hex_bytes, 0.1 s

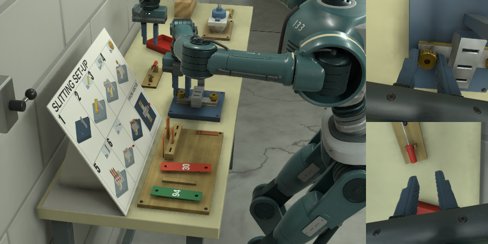R -103 784 1829, -1 100 0, -99 -1 16, 25. L 6 844 1573, 0 100 0, 96 0 -28, 26. Base. Camera 891, 1 52 86, 100 -1 0

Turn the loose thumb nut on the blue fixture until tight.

800800800800800800C5380A7FF8018027FEA98D2E800800800
